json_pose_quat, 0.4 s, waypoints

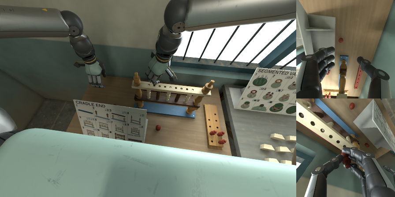R 493 24 1100, 11 15 -98, -71 70 2, 12, tips 0 -14 143, 23 1 142, 0 15 145, -23 1 141. L 500 331 1023, 0 -1 -100, 100 1 0, 59, tips 0 39 145, 23 -36 147, 0 -37 146, -23 -37 147. Base. Head 8 60. Camera 121 11 1542, 49 7 -87, 14 -99 0
{"right": {"position": [0.493, 0.024, 1.100], "rotation": [0.081, -0.385, 0.918, 0.045], "gripper": 0.012, "thumb": [0.000, -0.014, 0.143], "index": [0.023, 0.001, 0.142], "middle": [0.000, 0.015, 0.145], "ring": [-0.023, 0.001, 0.141]}, "left": {"position": [0.500, 0.331, 1.023], "rotation": [0.002, 0.705, 0.709, -0.003], "gripper": 0.059, "thumb": [0.000, 0.039, 0.145], "index": [0.023, -0.036, 0.147], "middle": [0.000, -0.037, 0.146], "ring": [-0.023, -0.037, 0.147]}, "base": [0.000, 0.000, 0.000], "head": [0.136, 1.048]}

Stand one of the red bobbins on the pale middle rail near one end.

{"right": {"position": [0.495, 0.022, 1.098], "rotation": [0.059, -0.384, 0.920, 0.059], "gripper": 0.001, "thumb": [0.000, -0.007, 0.140], "index": [0.023, 0.002, 0.142], "middle": [0.000, 0.010, 0.144], "ring": [-0.023, -0.001, 0.140]}, "left": {"gripper": 0.058, "index": [0.023, -0.037, 0.147], "ring": [-0.023, -0.036, 0.147]}}
